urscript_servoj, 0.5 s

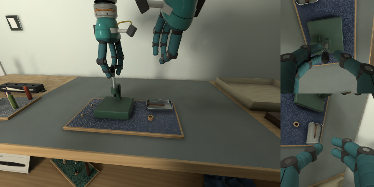R joints 78 32 -47 103 48 -93 53, 546 3 1016, 53 20 -82, 77 27 57, 14, tips 0 -17 146, 12 15 147, -12 15 146. L joints 89 45 -65 73 -94 94 -143, 566 156 958, 0 0 -100, -99 17 0, 21, tips 0 20 145, 12 -19 146, -12 -18 146. Torso joints 473. Base. Head 8 25. Camera 199 13 1058, 90 13 -42, 14 -99 0
servoj([1.3663, 0.5617, -0.8134, 1.8062, 0.8422, -1.6156, 0.9240]) # right
rq_move(226) # right
set_thumb([0.000, -0.017, 0.146]) # right
set_index([0.012, 0.015, 0.147]) # right
set_middle([-0.012, 0.015, 0.146]) # right
servoj([1.5607, 0.7771, -1.1314, 1.2769, -1.6334, 1.6355, -2.4979]) # left
rq_move(213) # left
set_thumb([0.000, 0.020, 0.145]) # left
set_index([0.012, -0.019, 0.146]) # left
set_middle([-0.012, -0.018, 0.146]) # left
set_torso([0.473])
set_base([0.000, 0.000, 0.0000])
set_head([0.1399, 0.4347])

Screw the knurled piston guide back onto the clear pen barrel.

rq_move(225) # right
set_index([0.012, 0.016, 0.146]) # right
set_middle([-0.012, 0.014, 0.147]) # right
servoj([1.5388, 0.7613, -1.0870, 1.2743, -1.6679, 1.6601, -1.3303]) # left
rq_move(214) # left
set_thumb([0.000, 0.019, 0.145]) # left
set_index([0.012, -0.019, 0.147]) # left
set_base([0.000, 0.000, -0.0001])
